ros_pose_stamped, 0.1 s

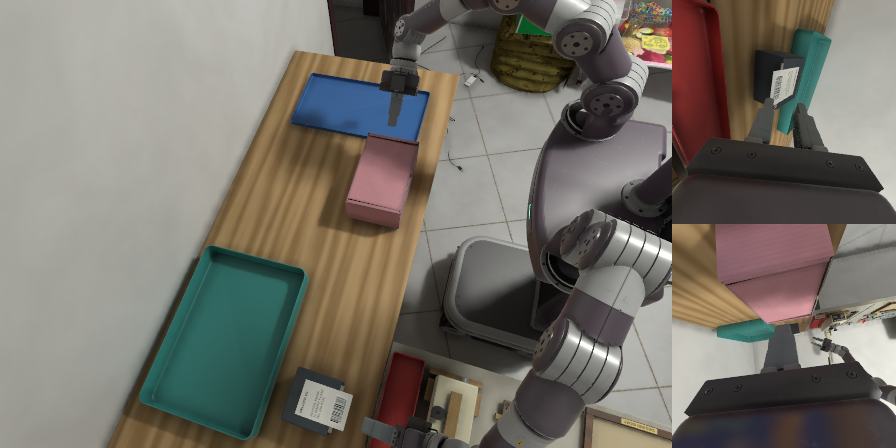R 521 -106 188, -1 76 -65, -100 -2 0, 0. L 366 611 138, 86 0 -50, 50 0 86, 30. Base. Camera 357 572 1056, 22 -37 -90, -94 -32 -11
right_pose: {position: {x: 0.5212, y: -0.1055, z: 0.1880}, orientation: {x: -0.646, y: 0.637, z: 0.300, w: 0.293}}
right_gripper: {position: 0.0000}
left_pose: {position: {x: 0.3656, y: 0.6115, z: 0.1385}, orientation: {x: 0.612, y: 0.614, z: 0.352, w: 0.354}}
left_gripper: {position: 0.0300}
base: {forward: 0.0000, left: 0.0000, turn_left: 0.000}

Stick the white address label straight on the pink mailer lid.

right_pose: {position: {x: 0.5212, y: -0.1054, z: 0.1880}, orientation: {x: -0.646, y: 0.637, z: 0.300, w: 0.293}}
right_gripper: {position: 0.0001}
left_pose: {position: {x: 0.3742, y: 0.6091, z: 0.1292}, orientation: {x: 0.612, y: 0.614, z: 0.352, w: 0.354}}
left_gripper: {position: 0.0270}
base: {forward: 0.0001, left: 0.0000, turn_left: 0.000}
